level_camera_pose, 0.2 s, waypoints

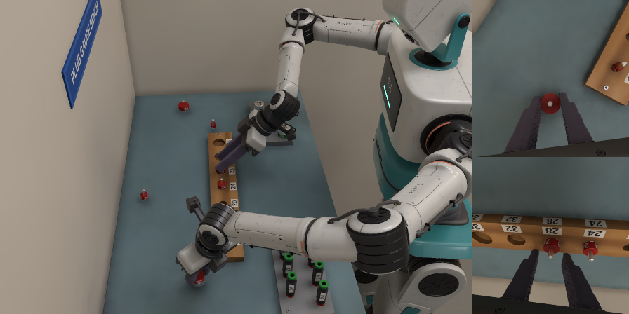R -44 934 1087, -64 76 5, -7 0 -100, 39. L -91 953 716, -22 94 27, 76 0 65, 31. Base. Camera 991, 0 65 76, 100 0 0
R489733522436576505493500400039 L477738429478594527576500565031 B500500500

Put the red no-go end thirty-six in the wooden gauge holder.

R490727524436576505494501400054 L478734437478594527576499565020
